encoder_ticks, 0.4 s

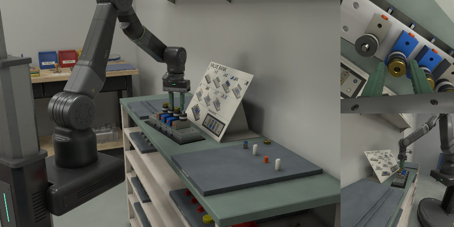R joints -1 40 83 0 57 -12, 575 -59 112, 0 0 -100, -21 98 0, 36. Torso joints 492. Base. Camera -715 -1007 548, 76 58 -28, 60 -80 -3
2040,2503,2992,2050,2697,1916,36,492,0,0,2048

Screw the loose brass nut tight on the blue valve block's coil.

2040,2503,2993,2049,2696,1338,36,492,0,0,2048
